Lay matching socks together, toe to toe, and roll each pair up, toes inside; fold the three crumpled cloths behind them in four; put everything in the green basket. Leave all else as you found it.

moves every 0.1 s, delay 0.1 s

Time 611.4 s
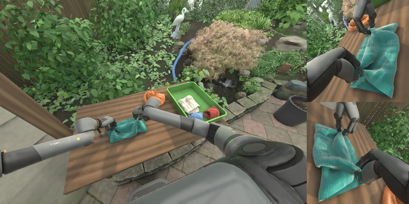C547 R477656359500600500410500543001t517545620i525561624m506563624r486558621e574601301 L433657339501600500460500408002t520460622i525440624m506442624r487447621e383562250

hold
hold
R500502500500500501500 L499503500
R500505501501500502500 L499506500501501500500
R500508501501500502500 L499507500502501499500
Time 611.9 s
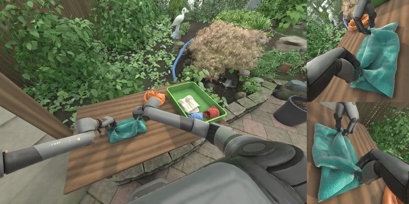C547 R477657359499600500410499543001t517545620i525561624m506563624r486558621e574601301 L433658339501600500460500409002t520460622i525440624m506442624r487447621e383563251

R501508501501500502500 L499508500503501499500
R501507501501500502500 L499507500
R500505501 L499505501501501499500t500481492i499514495
R500504501m500493498 Lt499484493i499513496m500505498
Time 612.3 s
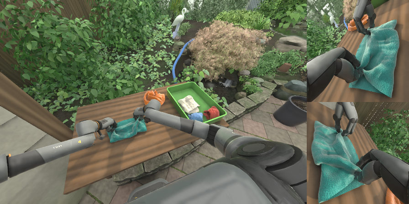C547 R477660359496600502410496543001t517545620i525561624m506563624r486558621e574602300 L432661339502600503458504409002t520460622i525440624m506442624r487447621e384567249

Rt502513494i499488496m500494498 L500502501500500500500t499485494i499512496m500504498
Rt502510496i499490497m500495499 Lt499490496i499509497m500503499r500498500
Rt501508497i499491497m500496499 Lt498500500i500503499m500499500r500495500
Rt501504499i499493498r500501500 Lt497507501i500498500m500496501r499492500
